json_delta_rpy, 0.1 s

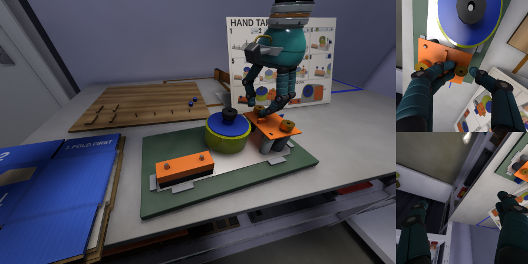R 344 -250 276, 32 -12 -94, 35 94 0, 126, tips 0 -75 146, 12 74 147, -12 74 147. L 506 42 100, 2 -1 -100, 52 85 0, 27, tips 0 22 146, 12 -21 147, -12 -21 146. Base. Head 28 40. Camera 183 40 255, 68 36 -64, 47 -88 0

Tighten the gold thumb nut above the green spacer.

{"left": {"position": {"x": -0.5, "y": 0.0, "z": -0.5}, "rotation": {"roll": -0.1, "pitch": 0.2, "yaw": 11.4}}}
